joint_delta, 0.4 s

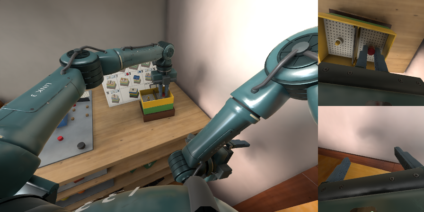R joints 109 -13 -139 118 -92 106 -101, 352 -170 93, 48 -82 -33, 38 -15 91, 110. L joints 93 16 -98 52 97 -87 67, 605 133 117, -1 0 -100, 51 -86 0, 17. Torso joints 353. Base. Camera 110 22 487, 72 19 -67, 26 -97 0

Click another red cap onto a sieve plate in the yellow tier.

L502500501502499498502483 B500500500
